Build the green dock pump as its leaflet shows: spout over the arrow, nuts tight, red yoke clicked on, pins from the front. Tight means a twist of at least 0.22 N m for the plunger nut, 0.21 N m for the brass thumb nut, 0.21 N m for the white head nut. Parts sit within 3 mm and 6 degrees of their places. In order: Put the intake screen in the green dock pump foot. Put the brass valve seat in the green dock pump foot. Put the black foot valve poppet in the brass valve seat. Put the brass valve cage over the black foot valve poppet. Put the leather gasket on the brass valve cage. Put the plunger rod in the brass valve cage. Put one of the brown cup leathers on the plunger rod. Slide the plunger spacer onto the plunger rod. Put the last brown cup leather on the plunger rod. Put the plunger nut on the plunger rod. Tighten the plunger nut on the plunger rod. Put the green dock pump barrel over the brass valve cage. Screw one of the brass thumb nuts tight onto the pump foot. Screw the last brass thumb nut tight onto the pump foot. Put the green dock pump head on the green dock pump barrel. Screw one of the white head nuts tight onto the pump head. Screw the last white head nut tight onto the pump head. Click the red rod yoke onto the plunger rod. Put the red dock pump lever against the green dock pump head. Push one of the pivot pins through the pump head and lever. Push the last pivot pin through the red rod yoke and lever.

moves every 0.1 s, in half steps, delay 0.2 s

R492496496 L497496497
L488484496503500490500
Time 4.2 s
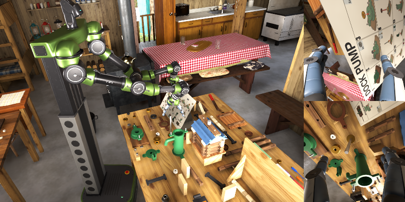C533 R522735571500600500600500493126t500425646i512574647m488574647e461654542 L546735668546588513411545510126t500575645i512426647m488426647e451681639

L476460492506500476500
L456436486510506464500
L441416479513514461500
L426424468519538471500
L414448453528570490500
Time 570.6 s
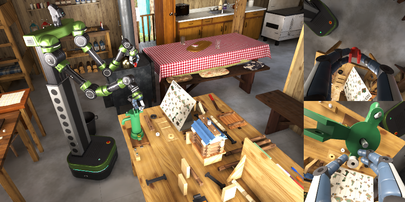C533 R458725581500600500426500567026t500478645i512520646m488523647e366699614 L442702754501600501581499559019t500518644i512483645m488483645e372713741

R535498502t500497501m500495499
R534500522i500501500m500488498
R532500533m500483497
R517500539m500480497
R499500543i500494499m500481496
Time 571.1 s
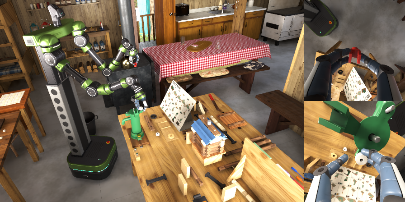C533 R463725580499600500425500567037t500476645i512526647m488535648e370695613 L442703754501600501581499559019t500518644i512483645m488483645e372713741

R480500539i500489499m500486497
R466500536i500488498m500497499
R460498519i500491498m500505501
R459498498i500498499m500507502
R464498477i500502501m500506502
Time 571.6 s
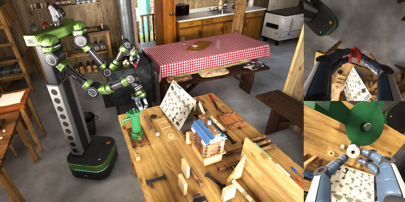C533 R463726588500600500426501567025t500476646i512522646m488515645e369697617 L443703754500600501581499559019t500518644i512483645m488483645e372713741

R464498462i500503501
R478500457t500508498
R500500460t500510498m500501500
R521498464t500509498i500501500
R532498467t500503499
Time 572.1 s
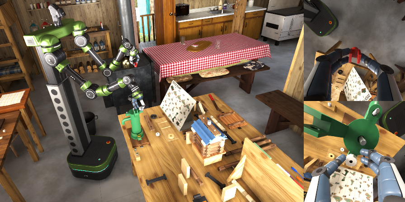C533 R457725583501600500426501567032t500473646i512522647m488522647e365701616 L443703754500600501581499559019t500518644i512483645m488483645e372713741

R536498482t500499500
R534500500
R533500520t500498501m500488498
R532500533m500483497
R517498539m500481497
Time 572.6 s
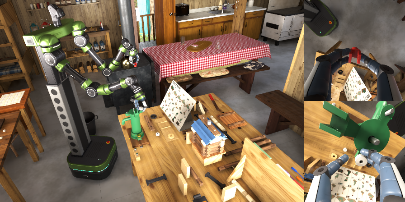C533 R463725580500600500426500567035t500477645i512523647m488536648e370696613 L442703754501600501581499559019t500518644i512483645m488483645e372713741

R500498545i500496499m500479496
R482498543i500491499m500482496
R470498539i500489498m500492498
R463496520m500504501
R461496498i500499500m500508502
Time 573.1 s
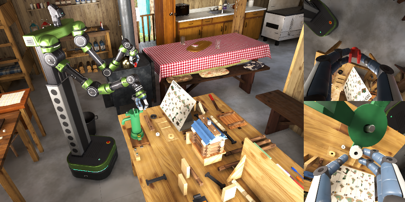C533 R464726587500600500425501567027t500476646i512525647m488515645e370696616 L443703754500600501581499559019t500518644i512483645m488483645e372713741

R464496477
R464500460i500502500
R477500455t500507498
R496500455t500510498i500501500m500501500
R518498463t500509498
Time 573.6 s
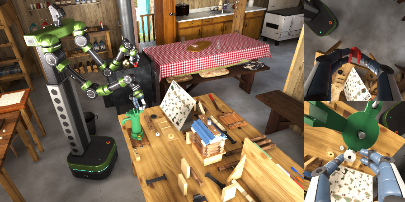C533 R459725585501600499425501566036t500469647i512522647m488522646e366700617 L443703754500600501581499559019t500518644i512483645m488483645e372713741

R532498467t500503499
R537500484t500499500
R535500502t500497501
R534500522m500490499
R533500537m500484498
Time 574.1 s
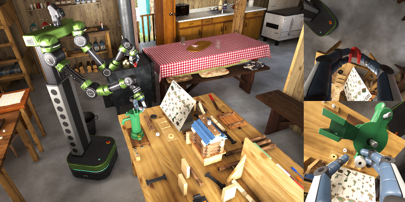C533 R461725579500600500426500567033t500478645i512523647m488534648e369697613 L442702754501600501581499559019t500518644i512483645m488483645e372713741

R520498542m500480497
R500498547m500478496
R487498550m500479495
R477496547i500494499m500484496
R466498523i500494499m500499500
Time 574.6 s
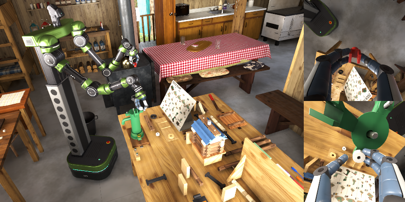C533 R463726584500600500425500566032t500476646i512528648m488522647e371695615 L442702753501600502581499559019t500518644i512483645m488483645e372713741

R461496498i500498500m500507502
R461496476i500501500m500509502
R464498460i500501500
R475500450t500505499
R492500443t500508498
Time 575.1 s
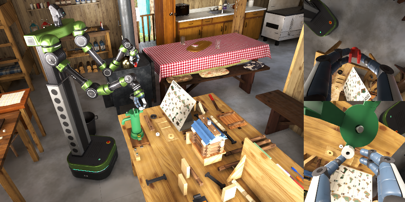C533 R460725589502600500425501566034t500471647i512522647m488520646e367700618 L443703755500600501580499559019t500518644i512483645m488483645e372713741

R514500456t500509498
R529498464
R537500484t500501500
R537500503t500498500
R536500521m500489499
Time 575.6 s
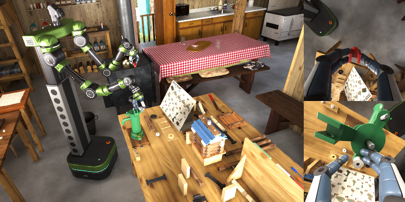C533 R460725579500600500426500567031t500478645i512523647m488530647e367698614 L442702753501600501581499559019t500518644i512483645m488483645e372713741

R532498533m500484498
R517496541m500480497
R501498549m500478496
R493498539m500476495
R485498512m500482495
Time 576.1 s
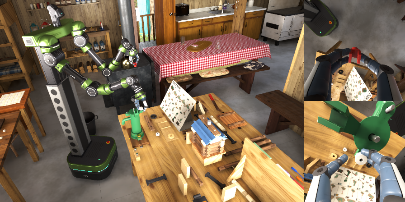C533 R463726581499600500425500566036t500476645i512525647m488533648e371694614 L442702752501600502581498559019t500518644i512483645m488483645e372713741

R482496492i500495499m500497499
R481498484i500496499m500507502
Rm500510503
Ri500497499m500509502
Rm500506501
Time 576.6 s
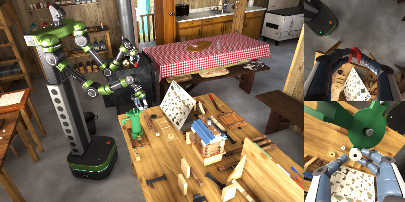C533 R462725585500600499426501567027t500476645i512524647m488517645e369697616 L443703755500600501581499559019t500518644i512483645m488483645e372713741

Ri500500501
Ri500501500
Rm500499500
Ri500501500
R496496501
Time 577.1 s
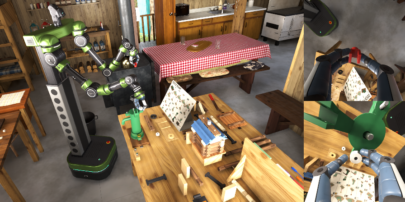C533 R462726583500600500426501567030t500476645i512522646m488525647e368697615 L443703754500600501581499559019t500518644i512483645m488483645e372713741

Rm500499500
hold
hold
Rt500501500i500499500m500498500
Rt500504500i500495500m500495500
Rm500495500 Lm500522490
